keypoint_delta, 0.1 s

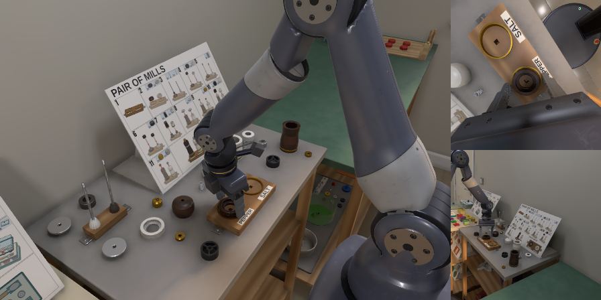R 14 604 631, 15 98 11, 60 0 -80, 68. Base. Camera 648, 0 58 82, 100 -1 0

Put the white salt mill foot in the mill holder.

R495481498495499503504499499 B500500500
